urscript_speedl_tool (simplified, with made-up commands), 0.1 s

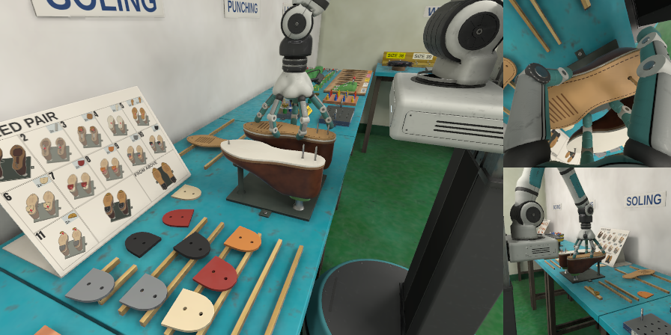R 104 258 700, 0 100 0, -29 0 -96, 82, tips 0 -49 146, 101 -33 138, 29 39 147, -29 40 147, -102 -33 138. Base. Camera 1209, 0 48 88, 100 1 0

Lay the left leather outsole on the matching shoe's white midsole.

speedl(in_tool([0.000, 0.000, 0.000, 0.00, 0.00, 0.00]), a=5)
rq_move(120)
set_thumb([0.000, -0.045, 0.007])
set_index([0.000, 0.000, 0.000])
set_middle([0.014, 0.034, 0.004])
set_ring([-0.011, 0.052, 0.002])
set_little([0.000, 0.000, 0.000])
set_base([0.000, 0.000, 0.00])
